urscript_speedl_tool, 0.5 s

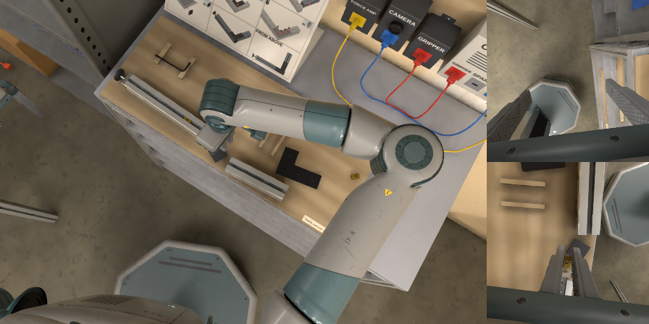R -34 947 282, 0 100 0, -59 0 -80, 14. L -480 828 257, 0 100 0, 56 0 83, 128. Base. Camera 1867, 1 97 24, 100 -1 0

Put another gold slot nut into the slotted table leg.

speedl(in_tool([-0.039, 0.003, 0.022, 0.01, -0.03, -0.02]), a=5) # right
rq_move(255) # right
speedl(in_tool([0.000, 0.000, 0.000, 0.00, 0.00, 0.00]), a=5) # left
rq_move(0) # left
set_base([0.000, 0.000, 0.000])
